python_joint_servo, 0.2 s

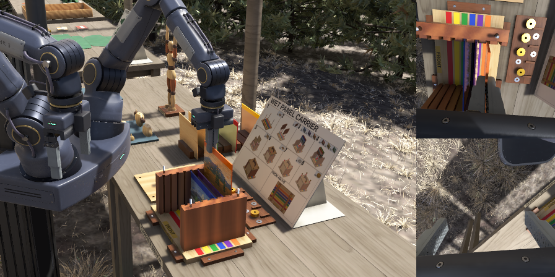R joints -15 -17 -28 115 -28 76 -7, 269 -372 1141, 0 0 -100, 0 100 0, 110. L joints -26 41 -3 94 -20 55 -13, 468 45 1014, 0 0 -100, 76 65 1, 2. Torso joints 591. Base. Camera 800 -1221 1629, -24 88 -41, 96 27 2
right.servo_j([-0.257, -0.289, -0.492, 2.012, -0.492, 1.334, -0.117])
right.gripper.move(0.110)
left.servo_j([-0.454, 0.715, -0.054, 1.634, -0.354, 0.963, -0.227])
left.gripper.move(0.002)
torso.move(0.591)
base.move(0.000, 0.000, 0.000)

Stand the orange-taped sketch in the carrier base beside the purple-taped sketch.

left.servo_j([-0.438, 0.777, -0.065, 1.663, -0.372, 0.869, -0.213])
left.gripper.move(0.000)
